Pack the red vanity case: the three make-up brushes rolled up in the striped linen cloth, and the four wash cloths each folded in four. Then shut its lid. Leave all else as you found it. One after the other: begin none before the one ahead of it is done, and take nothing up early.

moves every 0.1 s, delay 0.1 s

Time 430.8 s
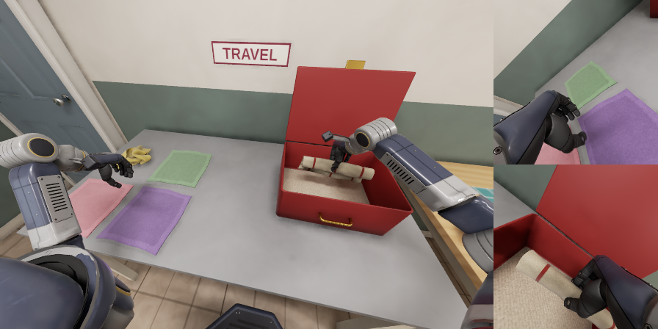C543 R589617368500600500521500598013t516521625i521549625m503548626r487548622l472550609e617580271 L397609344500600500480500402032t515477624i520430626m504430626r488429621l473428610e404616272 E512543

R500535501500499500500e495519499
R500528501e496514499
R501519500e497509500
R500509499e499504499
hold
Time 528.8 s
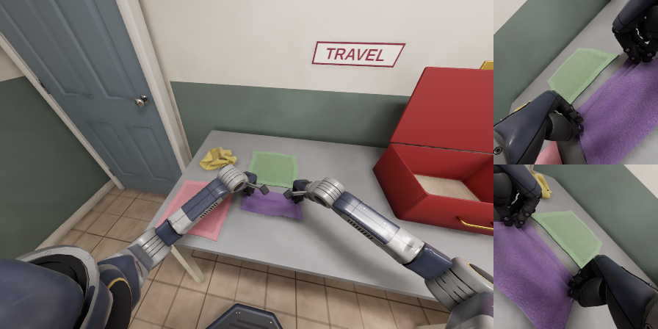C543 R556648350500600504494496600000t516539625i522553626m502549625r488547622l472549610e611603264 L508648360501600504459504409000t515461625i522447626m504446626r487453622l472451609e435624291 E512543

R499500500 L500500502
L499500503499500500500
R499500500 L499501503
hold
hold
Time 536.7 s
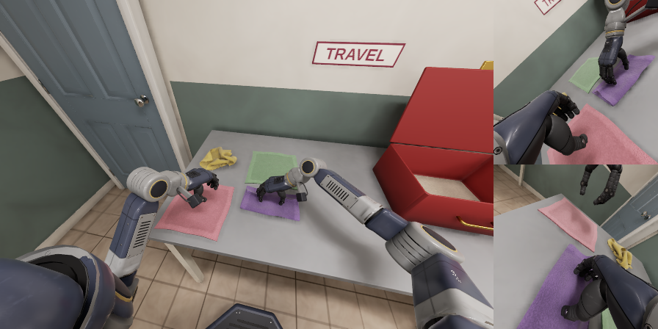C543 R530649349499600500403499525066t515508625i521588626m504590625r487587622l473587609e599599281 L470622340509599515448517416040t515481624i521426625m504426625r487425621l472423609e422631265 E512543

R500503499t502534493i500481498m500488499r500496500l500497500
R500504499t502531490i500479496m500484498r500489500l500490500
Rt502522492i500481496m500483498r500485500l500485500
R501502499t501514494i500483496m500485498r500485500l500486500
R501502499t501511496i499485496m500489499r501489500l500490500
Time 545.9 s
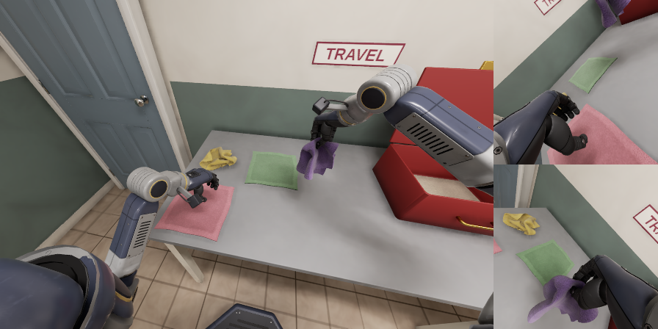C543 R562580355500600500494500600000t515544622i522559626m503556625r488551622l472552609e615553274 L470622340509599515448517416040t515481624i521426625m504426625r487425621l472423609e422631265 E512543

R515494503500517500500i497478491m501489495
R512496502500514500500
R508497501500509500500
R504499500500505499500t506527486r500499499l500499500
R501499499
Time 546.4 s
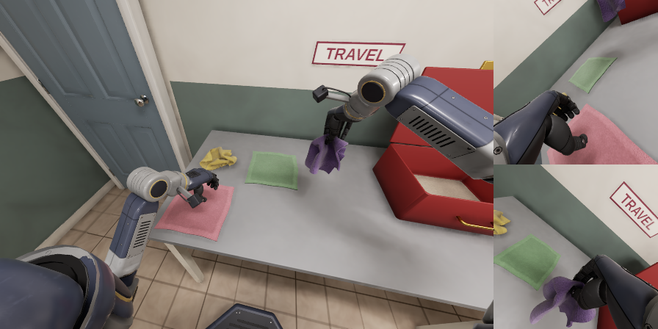C543 R569578357499600500519500598000t514544622i517559626m503555625r488550622l472552609e614550274 L470622340509599515448517416040t515481624i521426625m504426625r487425621l472423609e422631266 E512543

hold
Ri502477490r500499500
hold
hold
Rm501489495 B501497500
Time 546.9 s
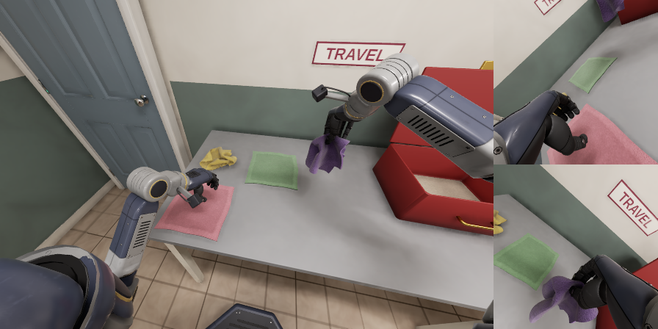C543 R569578357500600500520500598000t516544622i521559626m504556626r487549622l472551609e614550274 L470622340509599515448517416040t515481624i521426625m504426625r487425621l472423609e422631266 E512543

B502490500
B503481500
Ri498477490 B504472501
B506464501
R503500498t503528485 B508458501
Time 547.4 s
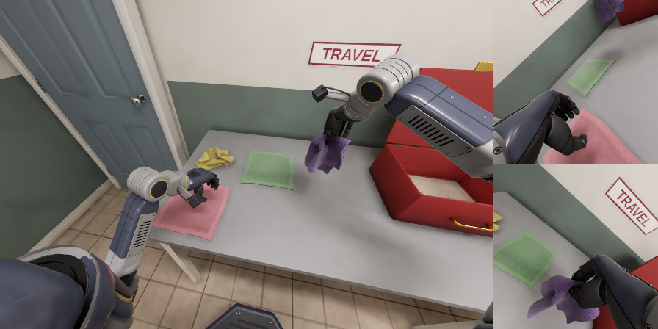C543 R570578357500600500520500598000t517544622i523558626m504555625r487549622l472551609e618550274 L471622340509598515448517416040t515481624i521426625m504426625r487425621l472423609e426631266 E512543

R501500499500500501500m501490495l500499500 L501499499 B509452500
B509446501
Rr500499500 B510441501
B511438501
B512435501
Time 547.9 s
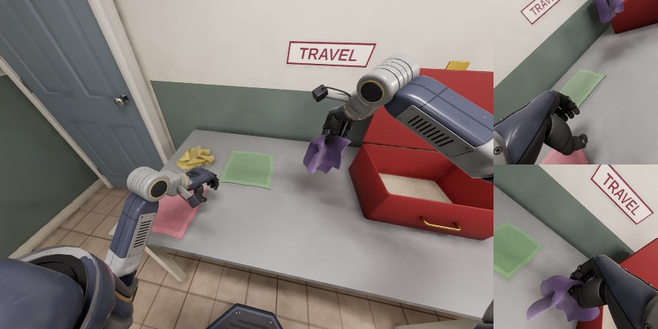C543 R569578357500600500520500598000t519544622i525558626m504554625r487549622l472550609e619550274 L471622340509599515448517416040t515481624i521426625m504426625r487425621l472423609e426631266 E512543

B512433501
B512433501
B511434501
B511435501
B511438501
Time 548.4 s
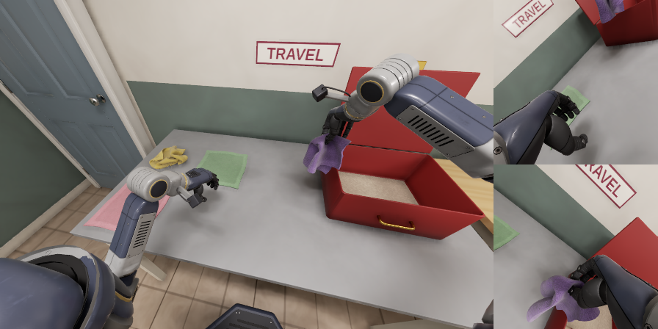C543 R569578357499600500520500598000t519544622i525558626m504554625r487548622l472550609e618550274 L470622339509599515448517416040t515481624i521426625m504426625r487425621l472423609e426631265 E512543

B510442501
B509446501
B509451501
B508458501
B506465500
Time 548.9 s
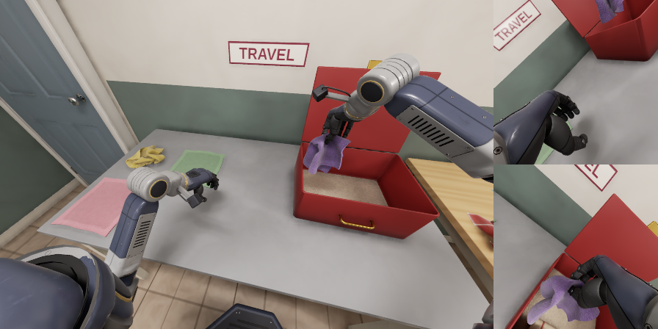C543 R569578357499600500520500598000t519544622i525558626m504554625r487548622l472550609e616550275 L470622340509599515448517416040t515481624i521426625m504426625r487425621l472423609e423631266 E512543

B504473500
B503481500
B502489501
hold
hold
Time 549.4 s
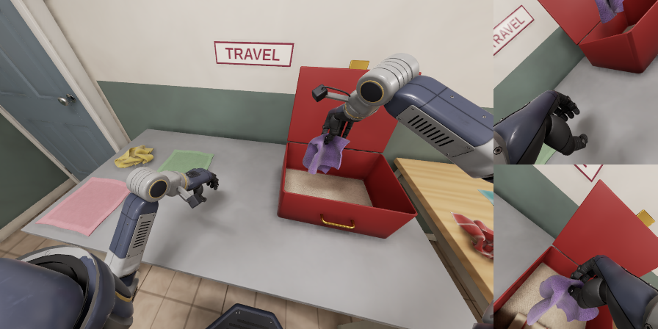C543 R568578357499600500520500598000t519544622i525558626m504554625r487548622l472550609e613550275 L470622340509599515448517416040t515481624i521426625m504426625r487425621l472423609e421631266 E512543

hold
hold
hold
hold
hold
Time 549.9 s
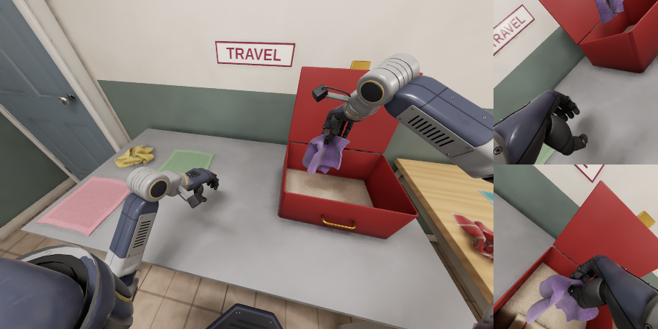C543 R569578357500600500520500598000t519544622i525558626m504554625r487548622l472550609e614550274 L470622339509599515448517416040t515481624i521426625m504426625r487425621l472423609e422631266 E512543

E497500
E482499
E463498
E452497
E461498
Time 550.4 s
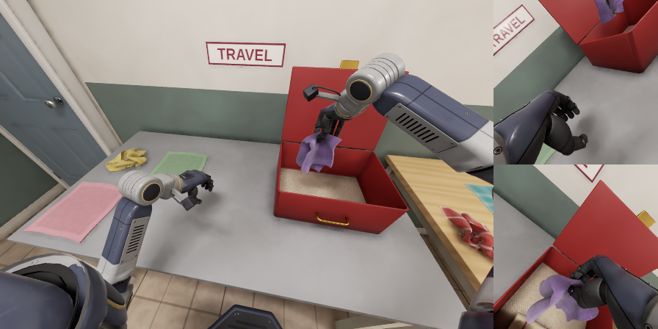C543 R556578362500600500511500599000t519544622i525558626m504554625r487548622l472550609e610550285 L460622336508599515456517412040t515481624i521426625m504426625r487425621l472423609e419631258 E506542

hold
hold
hold
hold
hold
hold
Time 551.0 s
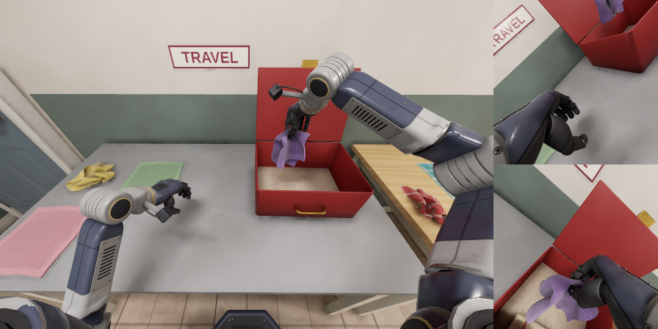C542 R542578367500600500500500600000t519544622i525558626m504554625r487548622l472550609e603550296 L449622331506599516466517408040t515481624i521426625m504426625r487425621l472423609e416631248 E500542

hold
R501506499499500500500
R501514500497500500500
R502522501495500500500
R503527501494501500500
R503529501494501500500e498513504
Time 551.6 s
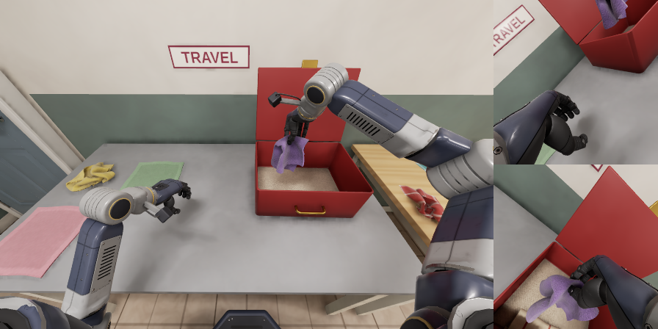C542 R543588368499600493500507600000t519544622i525558626m504554625r487548622l472550609e602555297 L449622331506599516466517408040t515481624i521426625m504426625r487425621l472423609e416631248 E500542

R502529502494500500500e497511504
R502529503493500500500e494511506
R502529503492500500500
R501529503491500500500
R501529504490500500500
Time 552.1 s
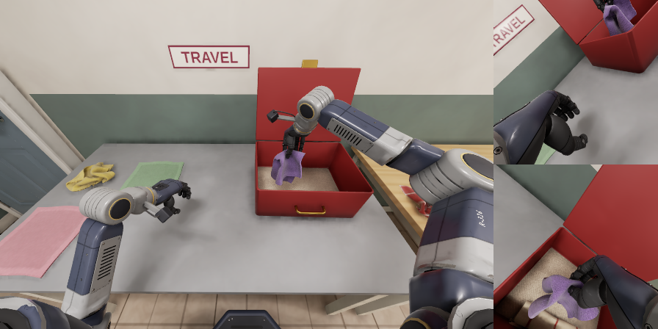C542 R543604369499598478501522598000t519543622i525558626m504553625r487548622l472550609e599562300 L449622330506599516466517408040t515481624i521426625m504426625r487425621l472423609e416631248 E500542

R501529505490500500500
R501528505491500500500
R501522504493500500500e488508507
R500514503496500500500e491504505
R500506501498500499500e494500503
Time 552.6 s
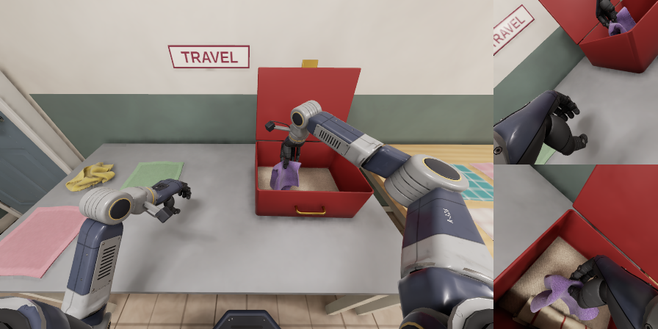C542 R544618371499593463501537593000t518543622i525558626m504553625r487548622l472550609e593567304 L449622330506599516466517408040t515481624i521426625m504426625r487425621l472423609e416631248 E500542

R500501499
hold
hold
hold
hold
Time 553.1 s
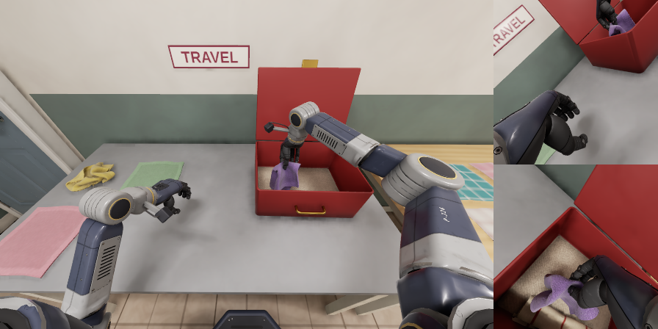C542 R544618372500593463501537593000t518543622i525558626m504553625r487548622l472550609e593567304 L449622330506599516466517408040t515481624i521426625m504426625r487425621l472423609e416631248 E500542

hold
R500503501
R501506504499500501500
R501509506497500501500
R501511508497500500500
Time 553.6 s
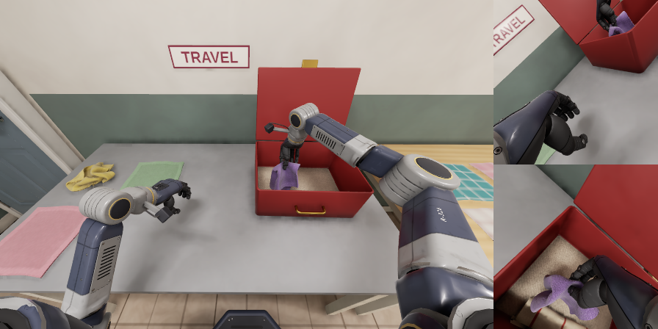C542 R544621374499592461501539592000t518543622i525558626m504553625r487548622l472550609e591568305 L449622330506599516466517408040t515481624i521426625m504426625r487425621l472423609e416631249 E500542

R500512509498501500500
R500511510498501500500
R500510510
R500509510
R500509510
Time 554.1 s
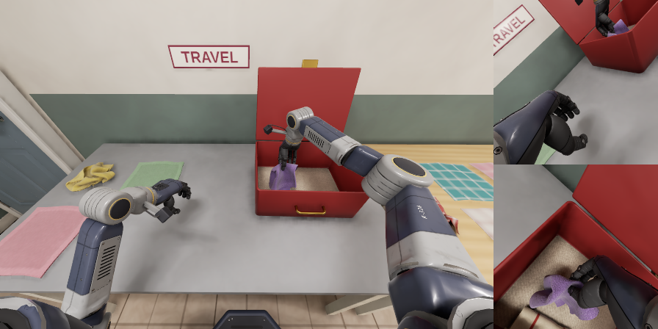C542 R544627380499591458501542591000t518543623i525558626m504553625r487548622l472550609e583571308 L449622330506599516466517408040t515481624i521426625m504426625r487425621l472423609e416631248 E500542

R500510510
R500511509
R501512508
R501513507
R500514505
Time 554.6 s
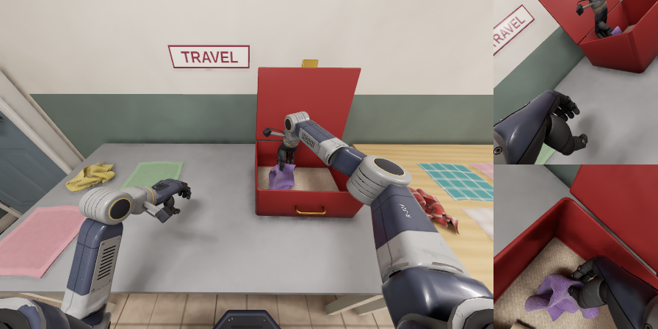C542 R544634385499591458501542591000t518543623i525558626m504553625r487548622l472550609e576574310 L449622330506599516466517408040t515481624i521426625m504426625r487425621l472423609e416631248 E500542

R500514503
R500514501
R500514498
R500514496
R501511497
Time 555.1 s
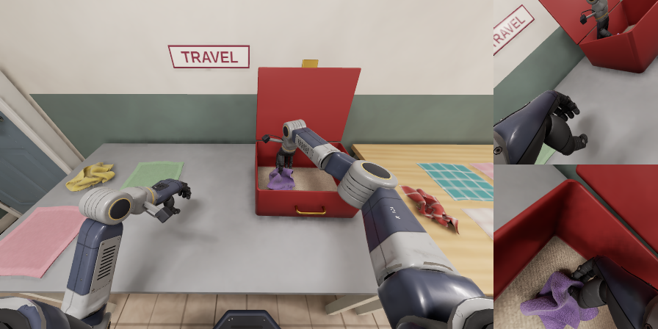C542 R544642386499591458501542591000t518543623i525558626m504553625r487548622l472550609e574578310 L449622330506599516466517408040t515481624i521426625m504426625r487425621l472423609e416631248 E500542

R501508497
hold
R500500498
hold
hold
R501495498502499500500t501528485
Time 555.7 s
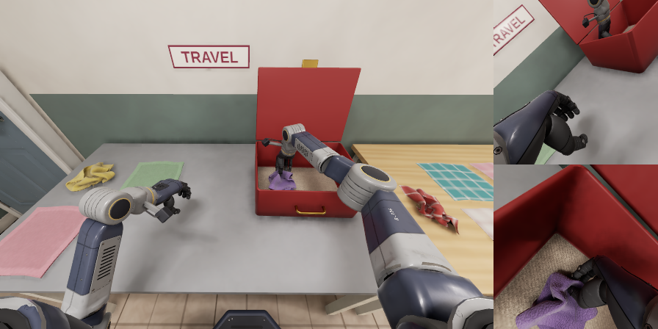C542 R544644385499591458501542591000t518543623i525558626m504553625r487548622l472550609e574579310 L449622330506599516466517408040t515481624i521426625m504426625r487425621l472423609e416631248 E500542

R501490498504499500500t500518491i495485494m500497497r500505501l499504500e512494498
R501486498506500500500t498499499i497498498m500507500r500511501l499509500
R500483498507500500500t497485502i498508499m500513500r500516501l499517501
R500482498507500500500t498482502i498509499m500514501r500512499l500513500
R500482499507500500500t498481502i498510499m500510500r500508499l501509500
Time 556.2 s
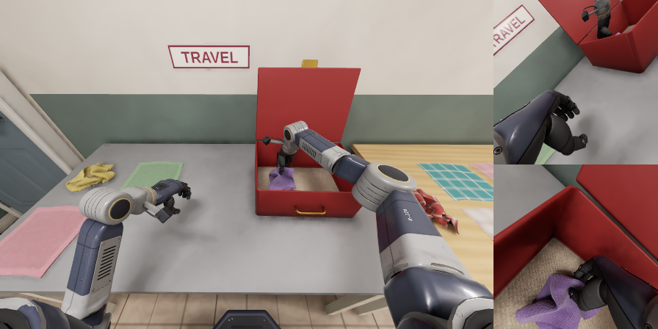C542 R544637386500595468501532595016t515533624i522563625m504564625r487562622l471565610e583576308 L449622330506599516466517408040t515481624i521426625m504426625r487425621l472423609e416631248 E500542

R501482498507500500500t499492501i499505500m500504500r500505499l501505499
R501482497506500500500t500498500i500501500m501500500r500504500
R501482497505500500500t500502500m500499500
R501482497505500500500i500499500
R501482496505500500500t500501500i500499500e510489496
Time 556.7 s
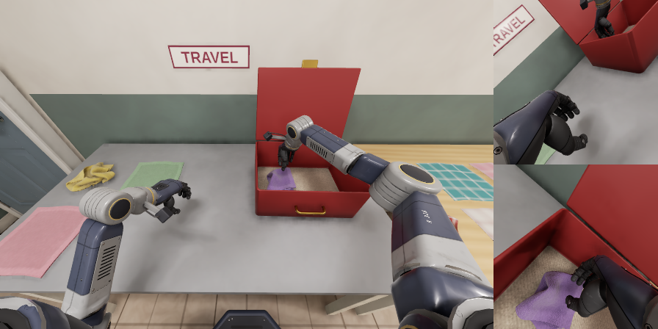C542 R545627385500598480501520598027t515526624i521568625m504568625r487568622l472570609e590573305 L449622330506599516466517408040t515481624i521426625m504426625r487425621l472423609e416631248 E500542

R501482496505500500500e510491495
R501482496505500500500e509494495
R502483495505500500500e508495496
R502483494504500500500e509492495
R502483494504500500500e509494494
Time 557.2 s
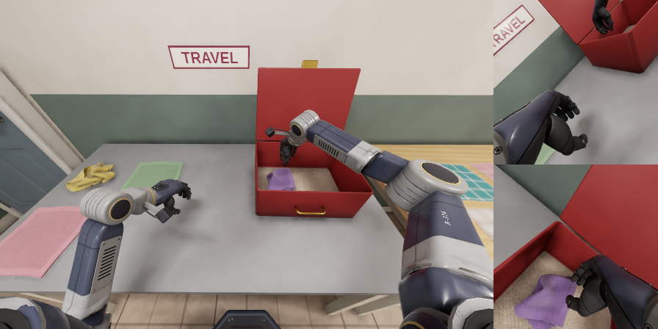C542 R545618384500599489501511599026t515526624i521567625m504568625r487568622l472570609e596568302 L448622330506599516466517408040t515481624i521426625m504426625r487425621l472423609e416631248 E500542

R502484493505500500500e509494495
R502483492505500500500
R502483492504500500500
R502483492504499500500
R502487493504500500500
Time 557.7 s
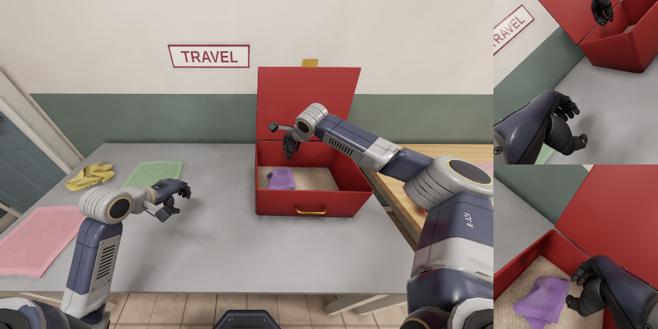C542 R546609381500600497501503600026t515526624i521567625m504568625r487568622l472570609e601565299 L449621330506599516466517408040t515481624i521426625m504426625r487425621l472423609e416631249 E500542

R501492495
R501496497501500500500
hold
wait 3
R499500498
hold
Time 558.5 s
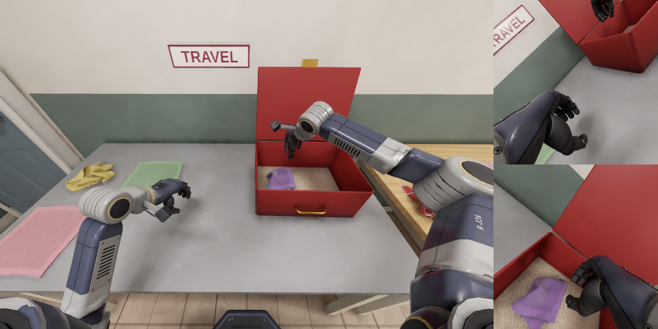C542 R547606379500600500501500600026t515526624i521567625m504568625r487568622l472570609e603564297 L449621330506599516466517408040t515481624i521426625m504426625r487425621l472423609e416631249 E500542

hold
hold
R499496490501499500500t500498500i500502500m500502500r500502500l500502500 L504499497t500495500i500505500m500504500r500505500l500505500
R497492480 L508499494499499500500
R496489470502499500500 L512500491498499501500t500498500i500501500m500501500
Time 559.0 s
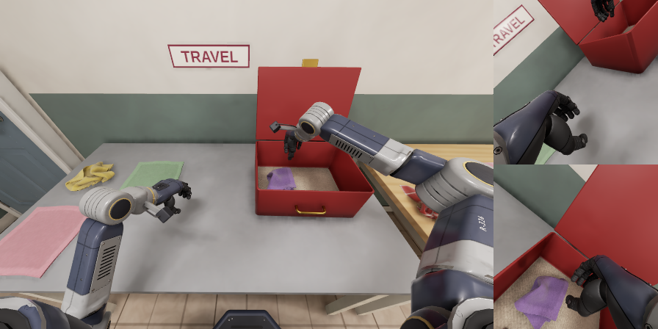C542 R546605375500600501500499600029t515525624i521569625m504569625r487569622l472571609e605563295 L450621329506599515467517407034t515478624i521429625m504428625r487429622l472427609e416631249 E500542

R495488464503498500500e515494486 L514500490498499501500t500492498i500504499m500502499
R494490462504497500500e515493485 L516500490498498500500t499499500i500501500m500502500
R492493461503497501500e513495486 L516500491498498500500t500492499i500505499
R492497461501497501500 L516501491498499501500t501486497i500508499m500504500
R491500460500496500500 L515501491498499501500t500502500i500499500m500499500
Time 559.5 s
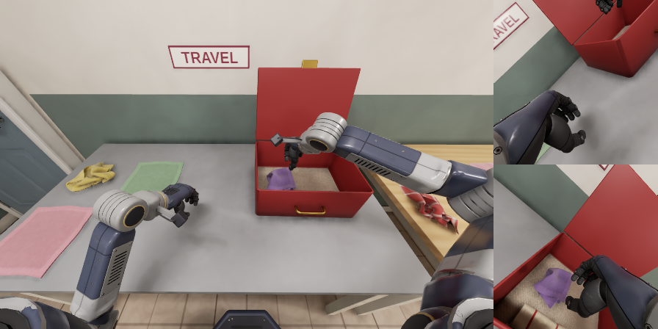C542 R542601355499600507495493600030t514524624i521569625m504570625r487570622l472571609e613562287 L458622325504599512469513406022t515469623i521434625m504431625r487430621l472428609e418632251 E500542

R490502459500495500500 L515501492498498501500m500499500
R490503459500495500500e506498491 L516501492t499510502
R489504461499495500500 L516501492498499501500
R489505462499496500500 L516501492498498500500
R490507466499496500500 L516501492498498500500
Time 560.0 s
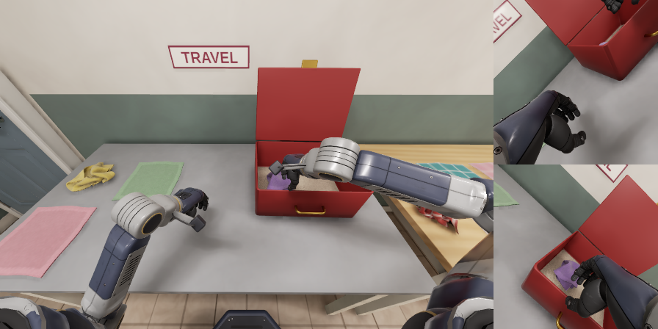C542 R536603333499600507486493599030t514524624i521569625m504570625r487570622l472571609e617562283 L467623321502600508472509404030t515475624i521431625m504430625r487430621l472428609e420632256 E500542

R491510471499495500500 L516502492
R492517474499496500500e501505499 L516503493498499501500
R493524475498496500500 L516503493
R493532478498496499500 L516503494498499501500
R493536481498496499500 L516503494498499500500
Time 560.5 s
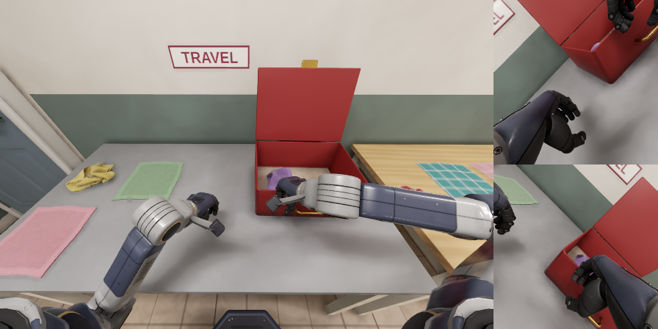C542 R532615319499600505478495598030t514524624i521569625m504570625r487570622l472571609e617567283 L476625317501600505474505404030t515476624i521431625m504430625r487430621l472428609e423631262 E500542

R495531486499497500500e498517500 L512502495499499500500
R497522491499498500500e500511499 L508501496
R498511495e500507500 L504500497
Re499502501
hold
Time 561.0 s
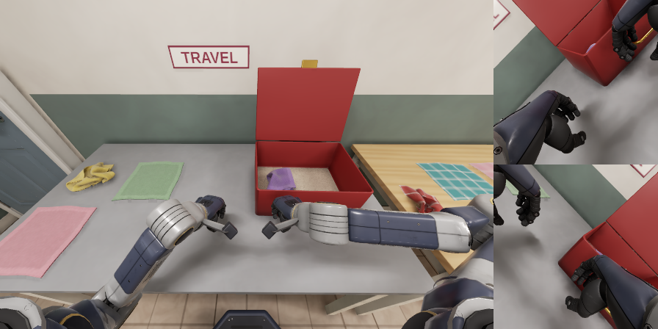C542 R530626315499600503475497597030t514524624i521569625m504570625r487570622l472571609e616573283 L480626315501600504475504403030t515476624i521431625m504430625r487430621l472428609e424631264 E500542

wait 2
R500500499
B500502500
B499506500
R499499499 L499500499 B499511500
B498517500
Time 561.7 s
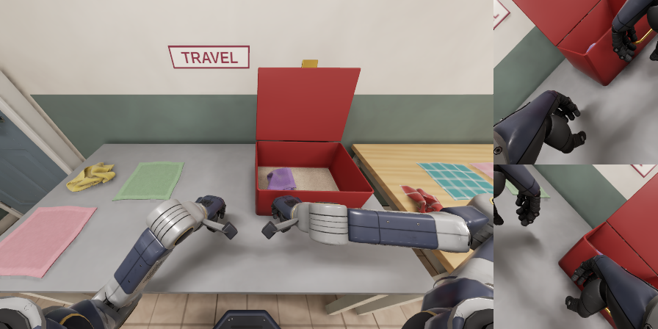C542 R530626315499600503475497597030t514524624i521569625m504570625r487570622l472571609e615573283 L480626315501600504475504403030t515476624i521431625m504430625r487430621l472428609e423631264 E500542

B497523500
B497529501
B497534501
B496539500
B495543500
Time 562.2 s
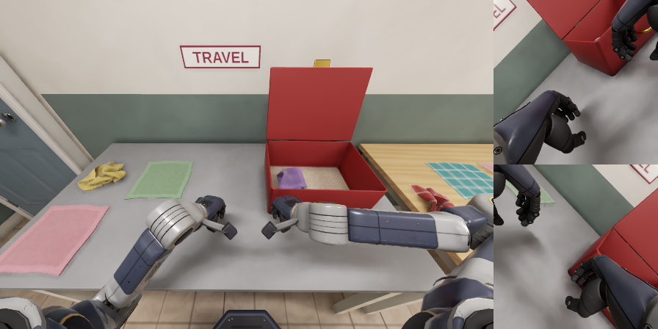C542 R530626315499600503475497597030t514524624i521569625m504570625r487570622l472571609e613573283 L480626315501600504475504403030t515476624i521431625m504430625r487430621l472428609e421631264 E500542

B494548501
B494552501
B494556501
B494559501
B493563500
